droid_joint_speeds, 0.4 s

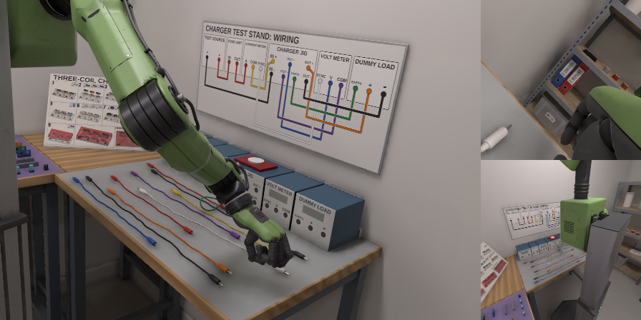R joints -37 53 98 -77 116, 204 -569 43, -6 -18 -98, 0 -98 18, 6, tips 17 32 106, 18 62 108, 7 43 74, -10 40 66. Torso joints 873. Base. Camera -529 -884 536, 83 47 -31, 52 -85 11

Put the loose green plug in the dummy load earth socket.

[0.17, -0.07, -0.04, 0.17, -0.47, 0.94, 0.000, 0.000, 0.000, 0.000, 0.000, 0.000, 0.000, 0.000, 0.000, 0.000, 0.000, 0.000, 0.000, 0.000, 0.000, 0.002]
